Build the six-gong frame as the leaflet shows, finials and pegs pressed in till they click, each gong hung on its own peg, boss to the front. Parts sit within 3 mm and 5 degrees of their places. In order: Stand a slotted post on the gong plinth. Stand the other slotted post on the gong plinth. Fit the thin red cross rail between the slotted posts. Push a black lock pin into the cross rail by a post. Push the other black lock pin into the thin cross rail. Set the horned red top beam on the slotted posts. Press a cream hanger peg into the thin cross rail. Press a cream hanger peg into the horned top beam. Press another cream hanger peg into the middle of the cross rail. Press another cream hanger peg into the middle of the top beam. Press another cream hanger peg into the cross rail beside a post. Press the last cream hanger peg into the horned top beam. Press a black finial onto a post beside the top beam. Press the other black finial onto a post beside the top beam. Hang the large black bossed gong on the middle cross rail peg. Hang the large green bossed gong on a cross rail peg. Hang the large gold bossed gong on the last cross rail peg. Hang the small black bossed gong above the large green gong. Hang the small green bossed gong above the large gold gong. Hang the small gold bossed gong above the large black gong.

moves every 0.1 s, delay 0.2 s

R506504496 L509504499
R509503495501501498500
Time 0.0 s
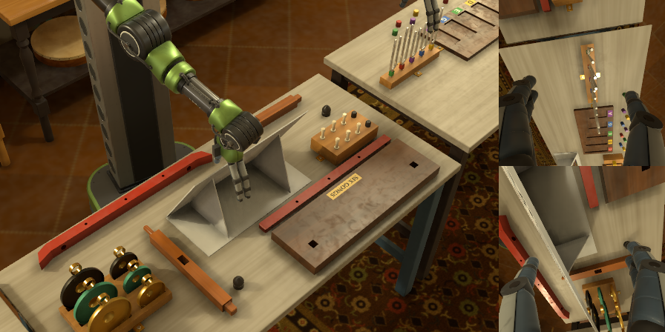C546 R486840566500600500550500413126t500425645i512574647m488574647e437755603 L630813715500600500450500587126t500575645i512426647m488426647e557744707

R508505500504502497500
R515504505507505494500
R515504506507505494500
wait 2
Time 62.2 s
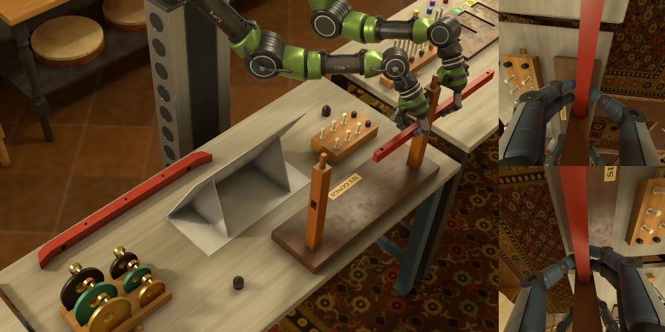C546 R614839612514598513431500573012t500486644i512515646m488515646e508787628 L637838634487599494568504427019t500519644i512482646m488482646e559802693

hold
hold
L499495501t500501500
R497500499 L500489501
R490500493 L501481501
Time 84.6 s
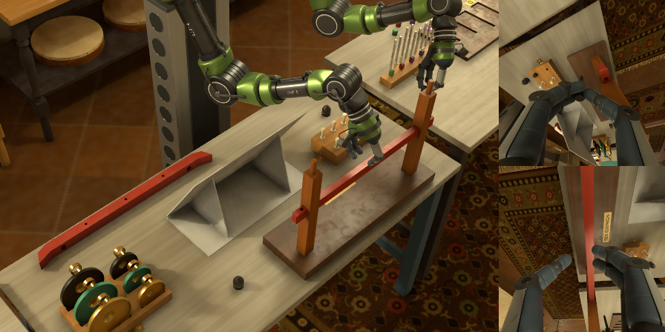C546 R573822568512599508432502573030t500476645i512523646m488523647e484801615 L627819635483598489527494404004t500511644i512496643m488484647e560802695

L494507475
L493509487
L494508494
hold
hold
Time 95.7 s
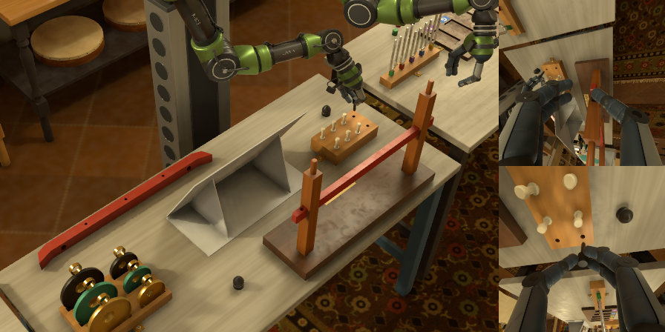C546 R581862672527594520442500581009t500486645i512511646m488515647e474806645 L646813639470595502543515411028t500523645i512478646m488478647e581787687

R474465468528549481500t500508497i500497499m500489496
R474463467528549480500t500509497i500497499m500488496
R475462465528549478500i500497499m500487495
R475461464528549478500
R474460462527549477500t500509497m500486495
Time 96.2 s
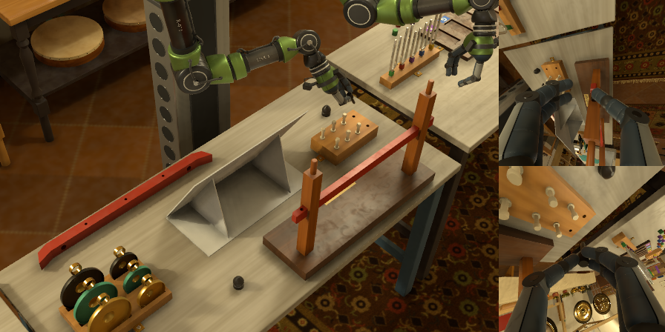C546 R573848660563574524498470595006t500488644i512507644m488515647e455810638 L646812639470595502543515411028t500523645i512478646m488478647e581787687

R474460461527549476500
R474459459527549475500
R475459458527549475500
R475459455527548475500
R474459454527548475500
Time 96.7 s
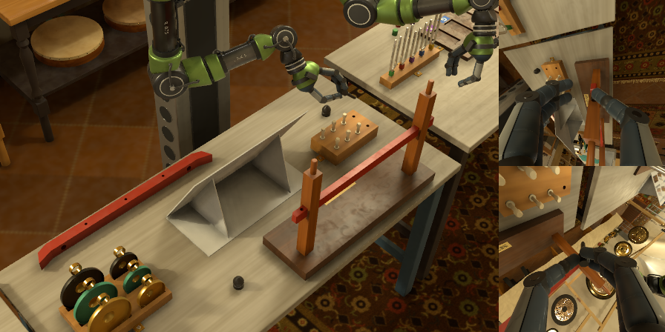C546 R564832645589545495538433563005t500489644i512506643m488516647e440811633 L646812639470595502543515411028t500523645i512478646m488478647e581787687

R474460451528548474500
R473460450528548474500
R473462448528548473500i500499500m500485494
R473462445528547474500t500504498i500502501m500488495
R472464443529547474500t500503499i500503502m500489496
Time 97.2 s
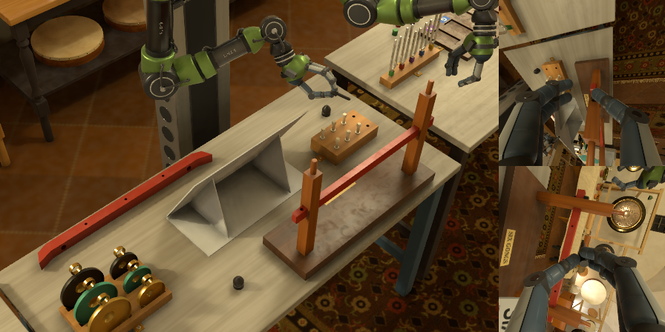C546 R555815626583526450533406506005t500489644i512506643m488516647e435810632 L646812639470595502543515411028t500523645i512478646m488478647e581787687

R472465441530547474500t500501500i500505502m500490497
R471468438530546474500t500503499i500503501
R471470436531546475500m500491497
R471473433531546475500t500506498i500499500m500491497
R471475432532545476500t500507497i500498499m500490496
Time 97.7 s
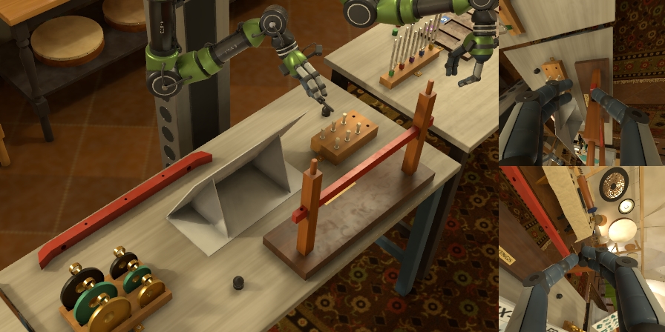C546 R544801602548530418488409460008t500486645i512509645m488515647e439811635 L646812639470595502543515411028t500523645i512478646m488478647e581787687

R471479430532545476500t500509497i500497499m500489496
R471482428533544476500t500507497i500499499m500490496
R472487426534544477500t500508497i500499499m500488495
R472492425535544478500t500509497i500498500m500487495
R474499424535544479500t500505498i500501501m500490496
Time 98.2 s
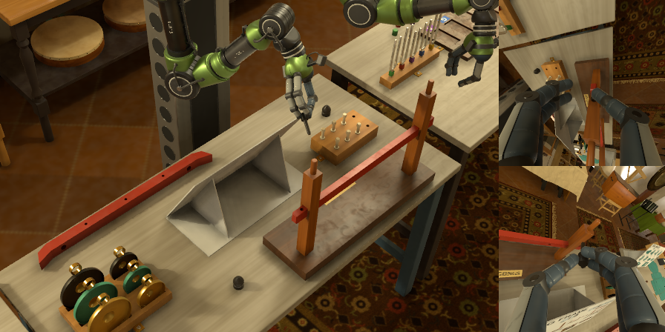C546 R533792575510559420433444451007t500487645i512507644m488515647e456810632 L646813639470595502543515411028t500523645i512478646m488478647e581787687

R475506425536543479500t500502500i500503502m500491497
R480514428537543479500t500502499
R484523433537542479500t500504498i500501500
R494536443538542480500t500507497i500499499m500490496
R504547455537541481500t500508497i500498499m500490496
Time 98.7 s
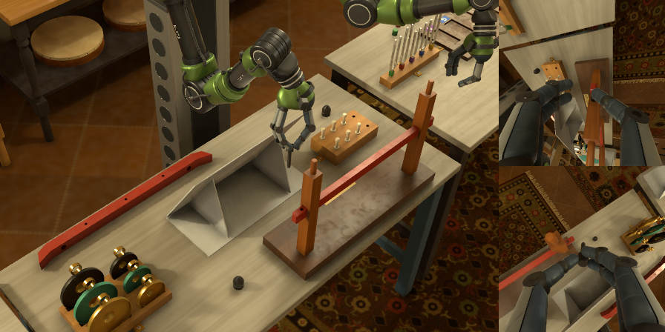C546 R523793546494590457402486484008t500486645i512509645m488514647e469804610 L646813639470595502543515411028t500523645i512478646m488478647e581787688

R515553475533536483500t500509497i500497499m500488496
R523554493527529486500t500510496i500497499m500487495
R524546506518520490500t500510496i500497499
R521537512511513494500t500510496i500497499m500485494
R514524511505507496500
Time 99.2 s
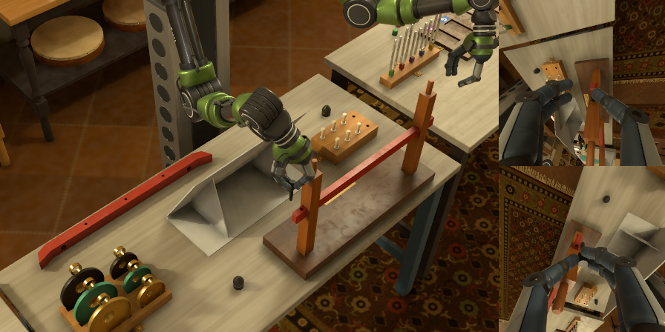C546 R524807531505600502405504531006t500487645i512507644m488515647e468800598 L646812639470595502543515411028t500523645i512478646m488478647e581787688

R507514508502504498500t500508497i500501500m500486494
Rt500504499i500504501m500489496
Rt500503500i500505502m500490497
hold
Rt500504499
